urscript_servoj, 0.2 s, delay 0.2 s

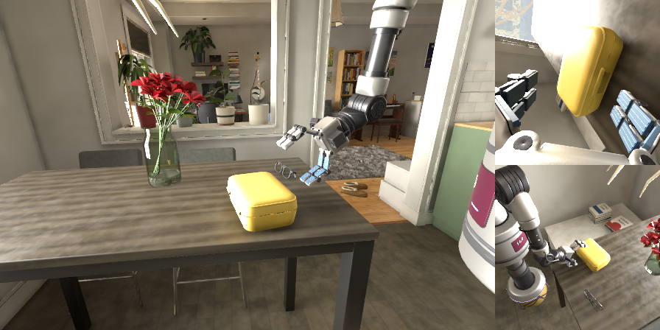R joints 21 59 112 -83 -55 -80, 528 29 118, 46 69 -56, -31 -46 -83, 120. Torso joints 231. Camera 233 571 321, 61 -73 -31, -77 -64 -2
servoj([0.3737, 1.0344, 1.9627, -1.4512, -0.9575, -1.4007])
rq_move(0)
set_torso([0.231])

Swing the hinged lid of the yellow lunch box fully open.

servoj([0.4222, 1.1341, 1.9025, -1.4332, -1.0810, -1.4528])
